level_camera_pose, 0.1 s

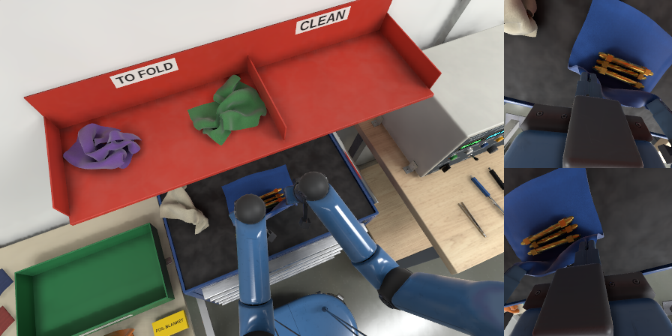R 118 918 345, -9 97 23, 98 5 18, 4. L -39 917 287, -9 97 24, 84 -6 54, 4. Base. Camera 991, -2 90 44, 100 2 0
R529730336491597523598505518004 L490729322491597524584494554004 B500500500

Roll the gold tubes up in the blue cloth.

R529730338491597522599506516004 L490730323492597523583494555004
